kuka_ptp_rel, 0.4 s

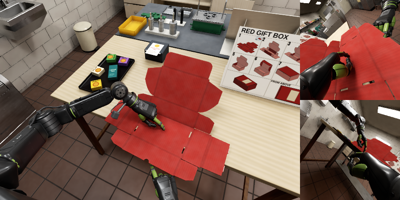R joints -19 34 -31 122 7 -14 9, 332 -62 769, 46 36 -81, 62 52 58, 0, tips 32 78 95, 29 110 121, 5 40 64, -10 38 59, -22 37 54. L joints 57 29 -60 79 89 -64 -48, 518 58 851, 3 -10 -99, -12 99 -10, 0, tips 32 -78 94, 27 -115 119, 6 -40 64, -10 -37 59, -22 -38 55. Torso joints 405. Base. Camera 143 -159 1549, 56 31 -77, 42 -91 -5

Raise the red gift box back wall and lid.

R: PTP_REL {A1 2.01, A2 -0.59, A3 -0.60, A4 -2.08, A5 0.56, A6 0.44, A7 0.00}
L: PTP_REL {A1 0.02, A2 0.10, A3 -0.06, A4 0.11, A5 0.00, A6 -0.15, A7 0.18}
L: SET_index({index_x 1.6, index_y 0.3, index_z 0.4})
SET_base({forward 0.0, left 0.0, turn_left -0.05})
